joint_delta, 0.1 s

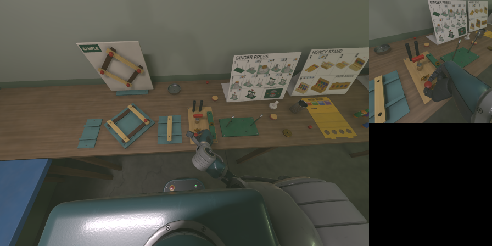R joints -15 29 -40 128 -31 -75 114, 370 -89 94, 42 37 -83, 64 -77 -1, 9, tips 16 30 124, 15 62 125, 6 44 67, -10 41 60, -22 40 54. Torso joints 824. Base. Head -4 62. Camera 115 -8 726, 47 -3 -88, -6 -100 0

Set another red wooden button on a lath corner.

R541442443471485497459491t500504499i500496499m500500500r500500500l500500500 B500500500
